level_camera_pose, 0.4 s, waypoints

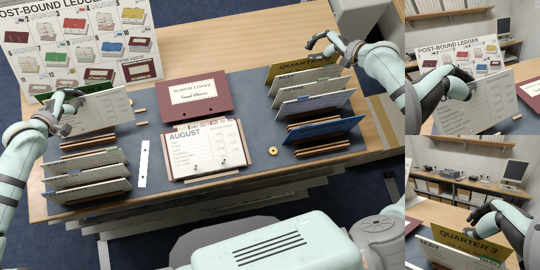R 306 957 575, -63 78 1, -12 -11 99, 14, tips 13 26 105, 18 53 105, 3 53 105. L -297 943 410, 56 78 28, 29 13 -95, 0, tips 17 -48 96, 18 -58 107, 4 -54 106. Base. Camera 1132, 1 95 33, 100 -1 0
R576739394437578501488489599014t500500500i500500500m500500500 L426736352556578528529513405000t500500500i500500500m500500500 B500500500

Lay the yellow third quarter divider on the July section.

R577740394437578501488489599014 L443728358561579505529484406000t500493495i500506499m500506498
